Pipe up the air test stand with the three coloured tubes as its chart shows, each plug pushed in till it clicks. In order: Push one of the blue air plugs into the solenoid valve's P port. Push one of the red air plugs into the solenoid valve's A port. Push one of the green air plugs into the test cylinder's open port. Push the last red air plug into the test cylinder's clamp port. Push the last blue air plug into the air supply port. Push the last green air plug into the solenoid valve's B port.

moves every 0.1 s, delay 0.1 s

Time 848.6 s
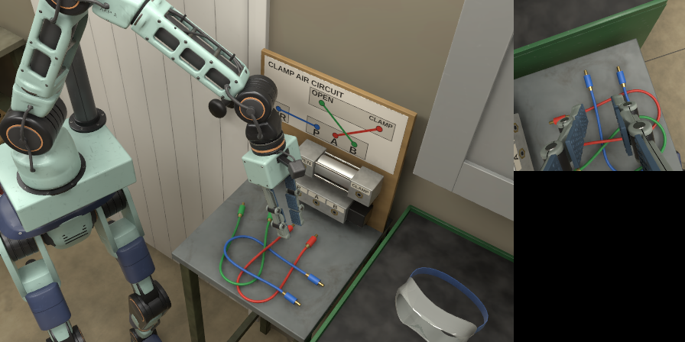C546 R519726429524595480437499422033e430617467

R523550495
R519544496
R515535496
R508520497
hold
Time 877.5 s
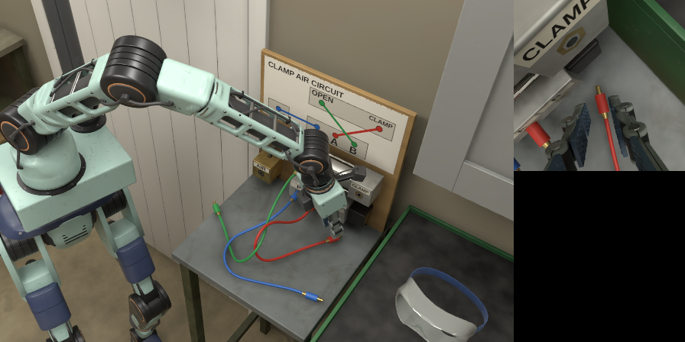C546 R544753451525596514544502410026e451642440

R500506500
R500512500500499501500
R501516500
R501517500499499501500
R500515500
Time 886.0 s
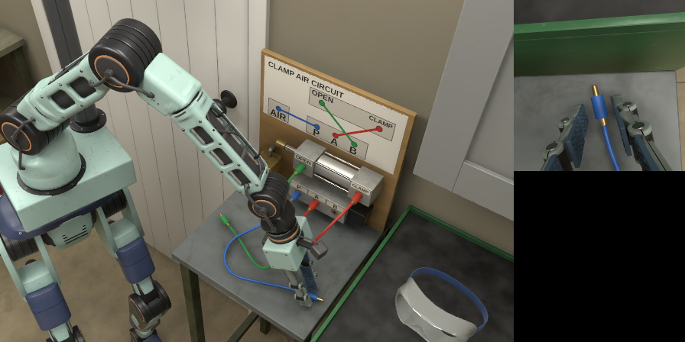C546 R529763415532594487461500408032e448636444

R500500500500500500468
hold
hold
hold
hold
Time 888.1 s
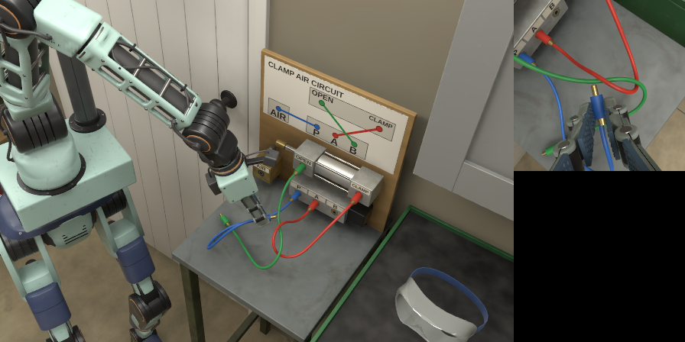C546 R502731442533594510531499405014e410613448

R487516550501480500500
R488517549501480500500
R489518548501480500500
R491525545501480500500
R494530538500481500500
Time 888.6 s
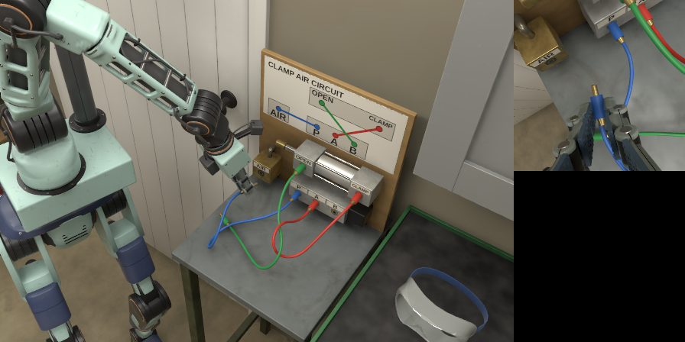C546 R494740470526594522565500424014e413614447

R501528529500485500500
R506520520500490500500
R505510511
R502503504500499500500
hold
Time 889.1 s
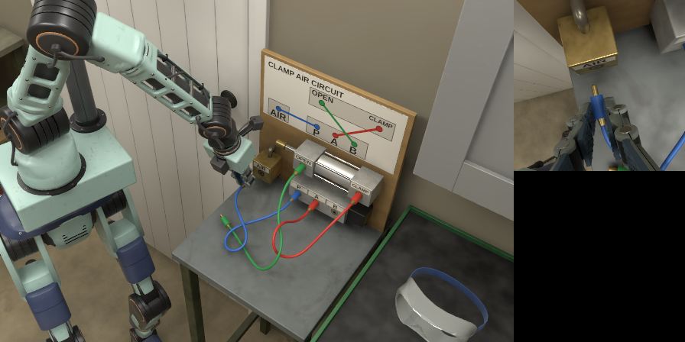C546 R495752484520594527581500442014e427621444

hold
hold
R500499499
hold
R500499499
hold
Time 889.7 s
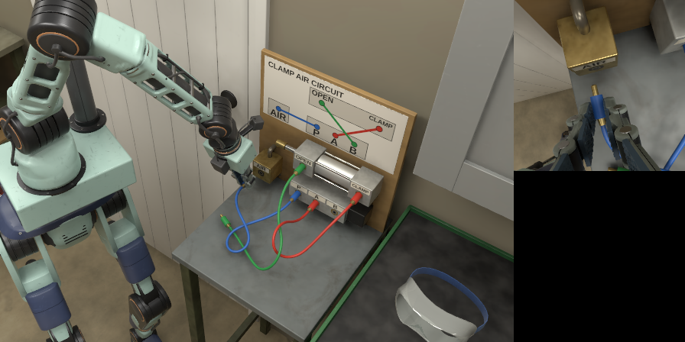C546 R495752484520594527581500442014e427621444

hold
hold
R505500502
R509500504
R509501504
R506501505500499500500
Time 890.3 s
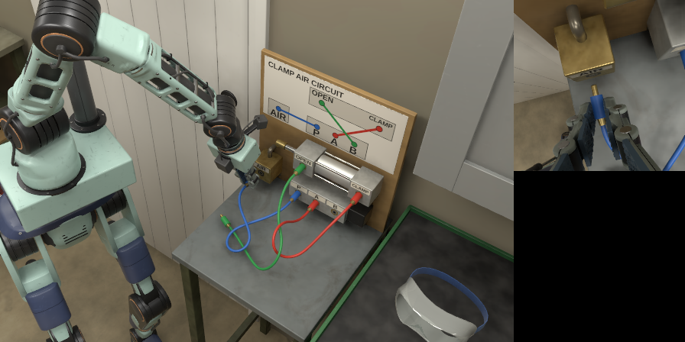C546 R497752485520594527581500442014e428621444

R505500505
R504500504
R504500505
R504499506
R506498509501500499500
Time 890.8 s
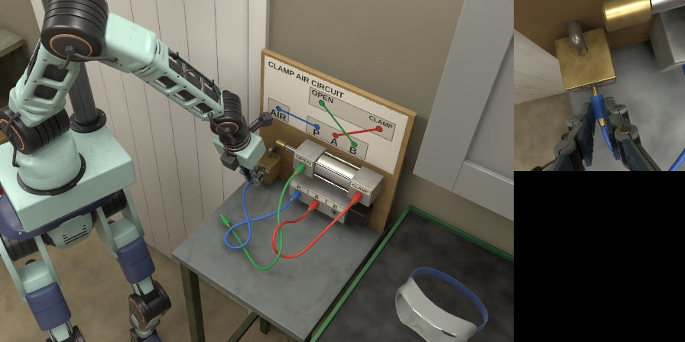C546 R500752487519594528582500442014e431622445

R508497512503500498500
R509496513
R509496513
R508496512503500497500
hold
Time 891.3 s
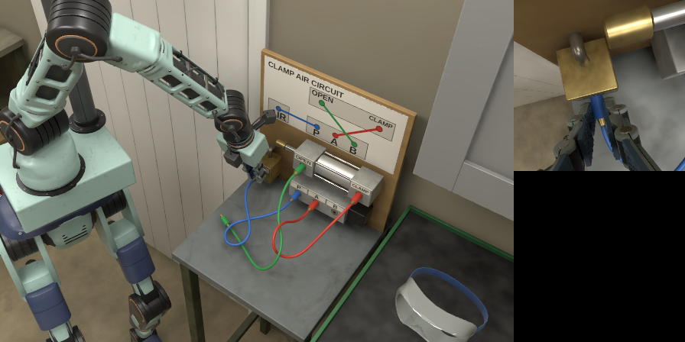C546 R501752489519594528581501442014e432623446

hold
R506497509501499498500
R503498505
R501500502500499499500
R499501499499500500500
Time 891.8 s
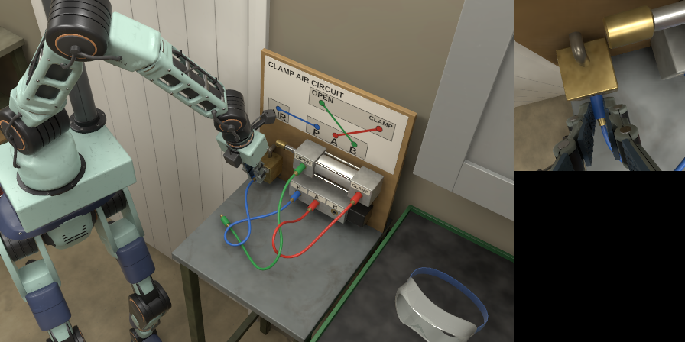C546 R501752489520594528581500442014e432623446

hold
R499501499
hold
hold
R500500500500500500518
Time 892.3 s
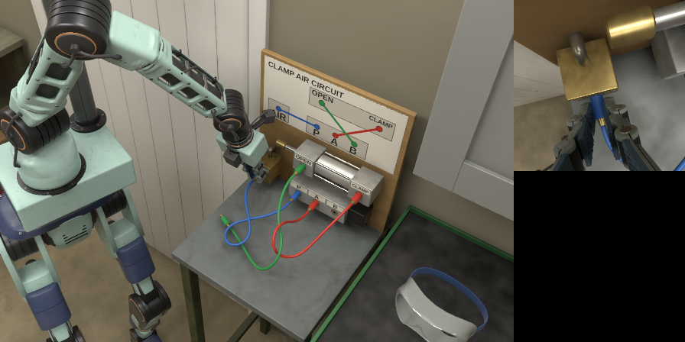C546 R501752489520594527581500442014e432623446

hold
hold
hold
R501499501
hold
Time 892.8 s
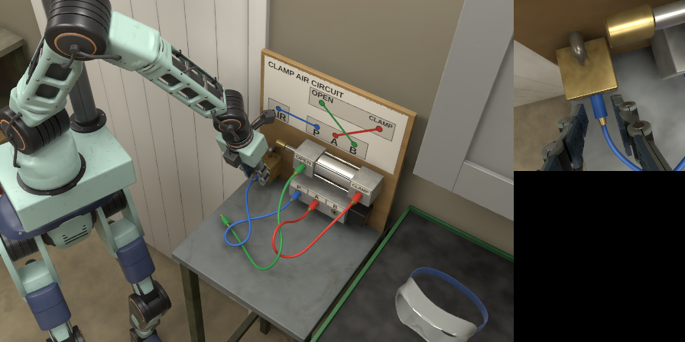C546 R501752489520594528581500442032e432623446

R500500500
hold
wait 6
R496490494500494500500
R492481487499486500500
R486484477498476501500
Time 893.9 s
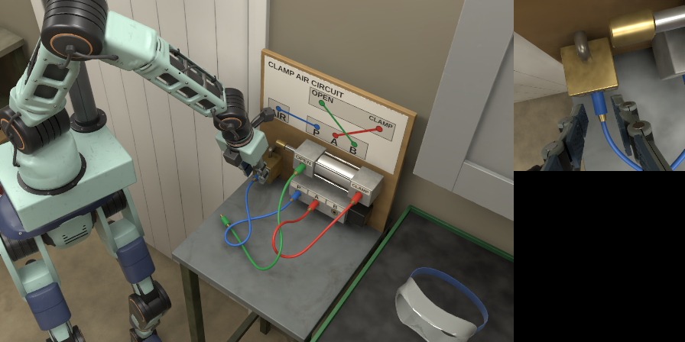C546 R500749487518594528585500447032e430622445

R483493471497467501500
R481501468497463501500e497512472
R480505468497462500500e500513475
R480508470497462500500e501514477
R482511471497463499500
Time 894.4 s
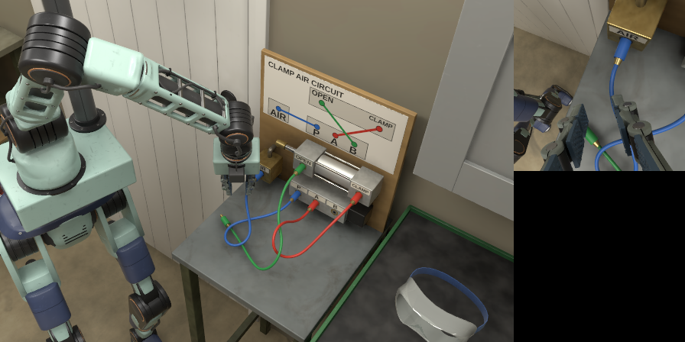C546 R490747471498596528600499508032e425626431

R486513477497470499500
R491514486497479499500
R495509494498489500500
R498503498
R500500500500500500500
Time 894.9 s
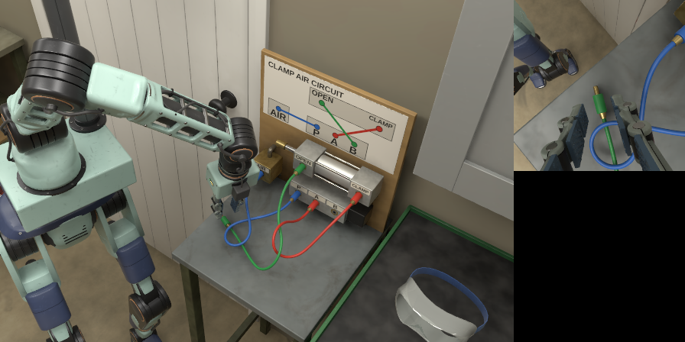C546 R484753462488597522588500548032e427632424

hold
R500501500
R500507500
R499513500
R499517501499499500500
R500519501499499499500
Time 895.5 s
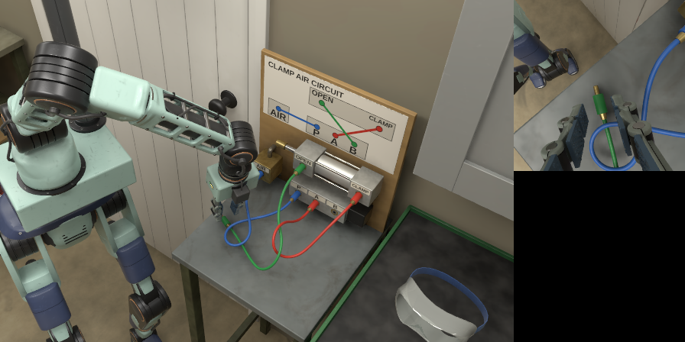C546 R484756462488597522588500548032e429633423

R500517500
R500513500
R500507500
hold
hold
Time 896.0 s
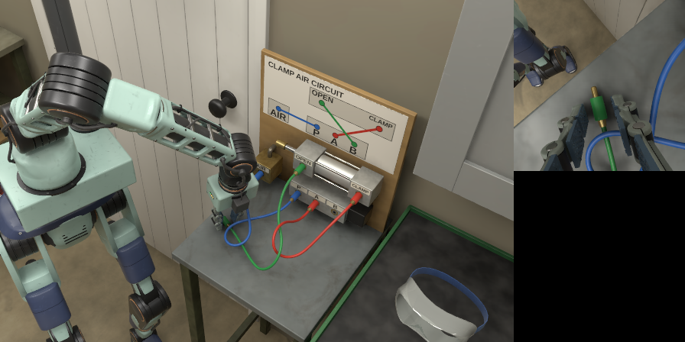C546 R484764463489597521587500549032e433637423

R500500500500500500468
R500500500
hold
hold
hold
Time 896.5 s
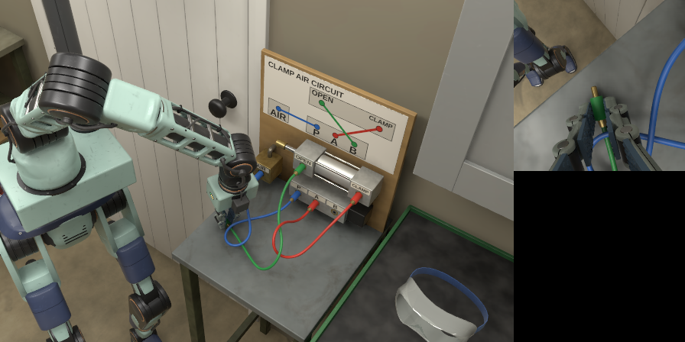C546 R484764463489597521587500549014e433637423

hold
hold
hold
R498484497500503500500
R494468493501506500500
R486460483502510499500
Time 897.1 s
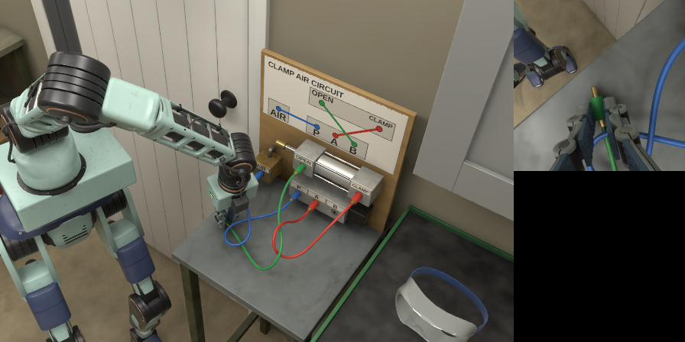C546 R484762462489597521588500547014e431635423

R481460473502513499500
R482461468502514500500
R488461467503515500500
R507463472503515499500
R526464478502515499500
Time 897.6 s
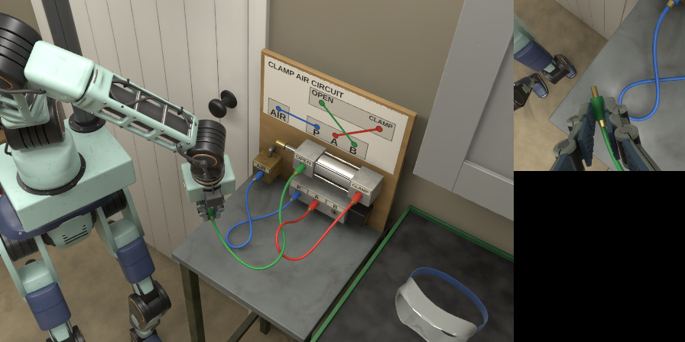C546 R476740449497597526597496525014e406622426

R540466484502515499500
R545470488502515499500
R549474490502515498500
R551480494502515498500
R552492499501516498500
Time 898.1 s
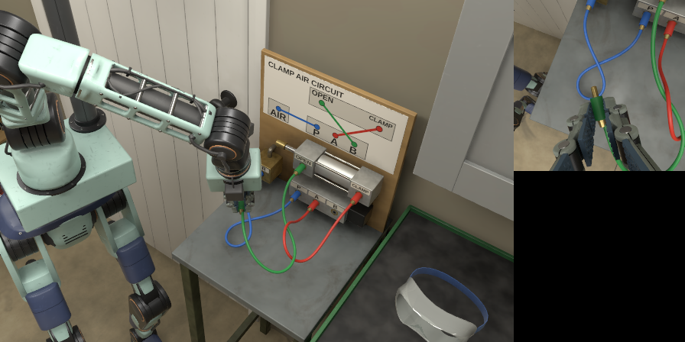C546 R496722440507595529600494497014e410623426

R553505503501516497500
R551517507501516496500
R547525509501516497500
R539535512500515497500
R530542515500515496500
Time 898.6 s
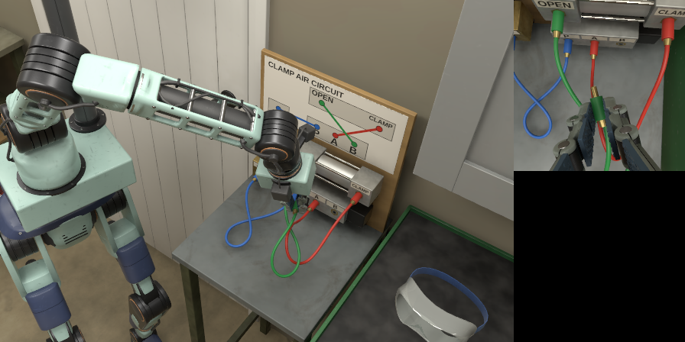C546 R524726442518594528594491467014e428632425

R520548516500515496500
R513548517500514497500
R510540518500512498500
R509526517500508498500
R505512511500504499500
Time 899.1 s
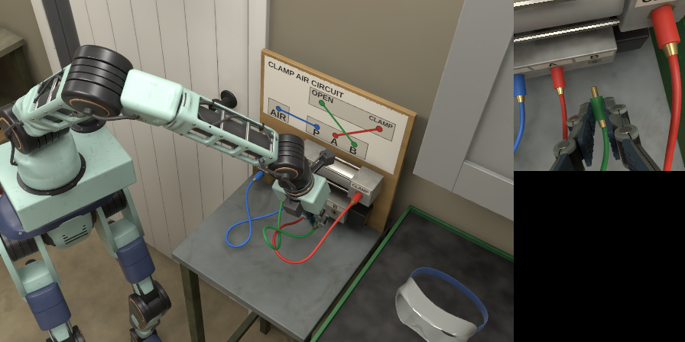C546 R535750451529593522582487444014e441638429

hold
hold
hold
R500501500
R501501500
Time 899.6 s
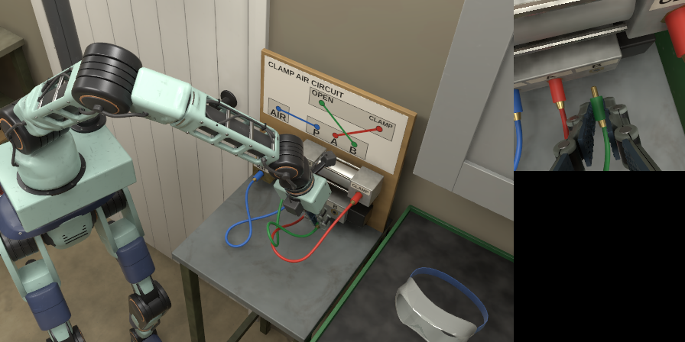C546 R537753454531593521580486441014e443639431

R505500501
R508500503
R509500504500501500500
R507500505
R505499504
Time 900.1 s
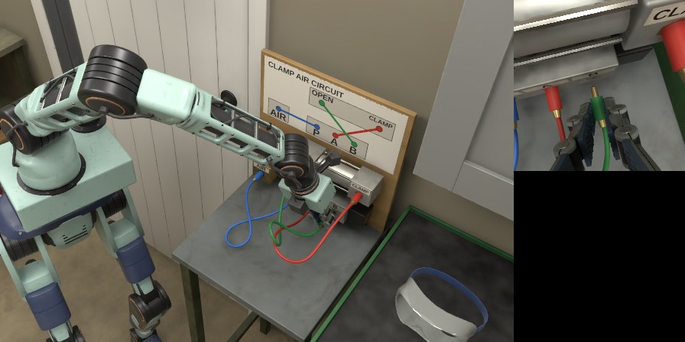C546 R540753455531593521579487441014e445640432

R504500504
R504500505
R504500507
R506498510501499499500
R509498513502499498500
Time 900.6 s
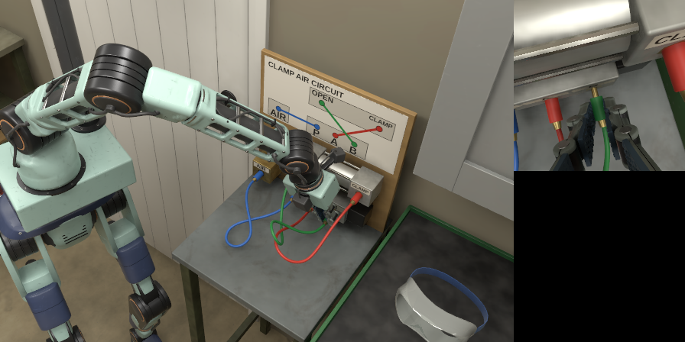C546 R542753457531593520579487440014e447641434

R509497514
R509497515502499497500
R508497513
hold
hold
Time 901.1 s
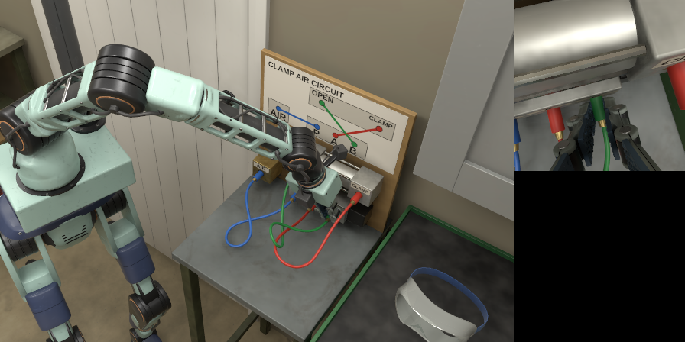C546 R543752459532593521579486441013e448641435

R505498509502500498500
R503499506501500499500
R501500502500500500500
R499501499
R499501499500500500500
hold
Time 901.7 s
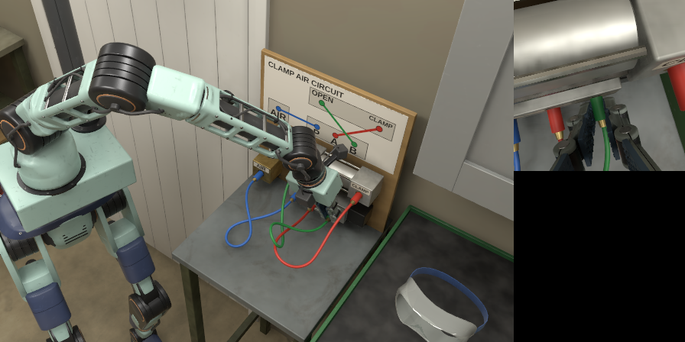C546 R543752459531593520579486441013e448641435

hold
R500501500500500500519
R500500501
hold
hold
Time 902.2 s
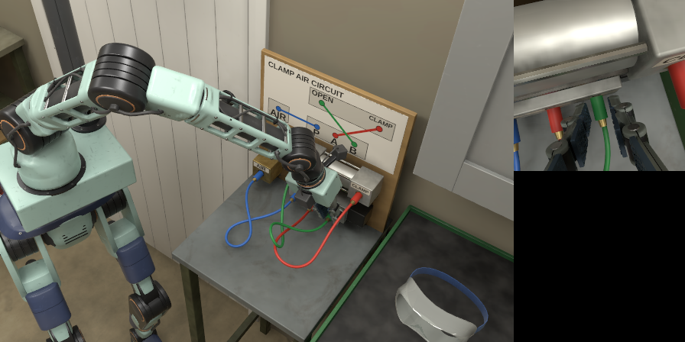C546 R543753459532593520579486441031e447641435

hold
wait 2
R496488497
R491474492
R487463486501500501500
R485462482502500503500
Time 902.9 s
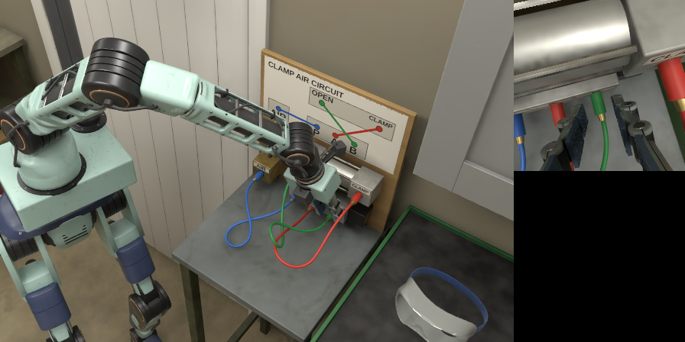C546 R541747457532593520579486441033e444637434

R485461477503499504500
R483463475503499504500
R483463473502500504500
R484464473502500504500
R485463473502499504500
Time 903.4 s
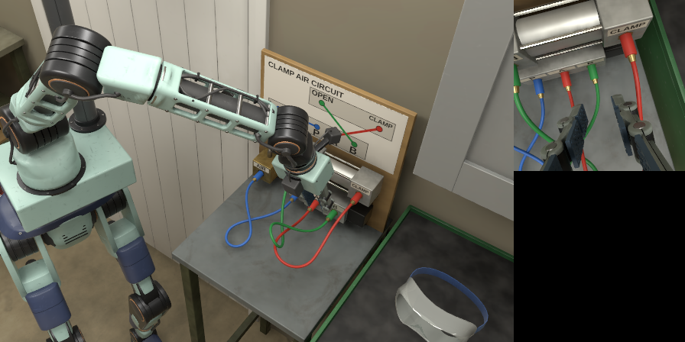C546 R532726445526593524580493440033e432630431

R484464474502499504500
R487471479502500503500
R491479485502500502500
R495489491
R498497497
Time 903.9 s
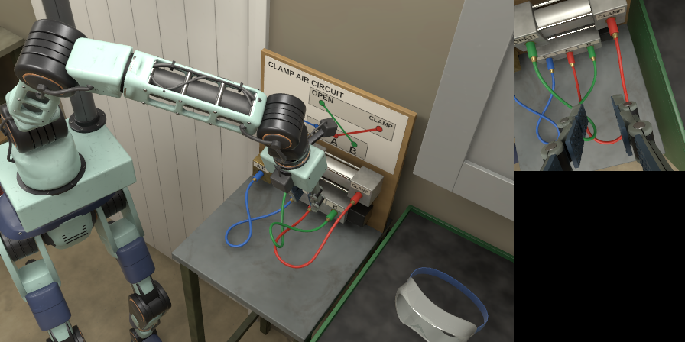C546 R525709433521594528580499440033e425627429

hold
hold
hold
hold
hold
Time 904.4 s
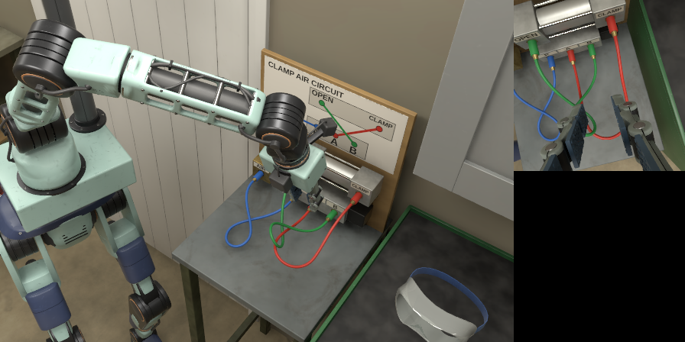C546 R524708432521594528581500441033e425627428

hold
hold
hold
hold
hold
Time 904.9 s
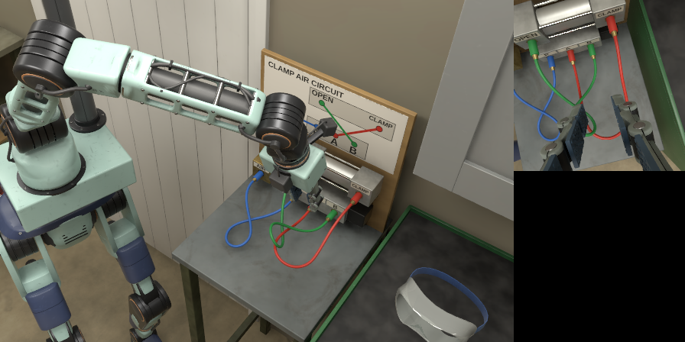C546 R524708432521594528580500441033e425627428

done
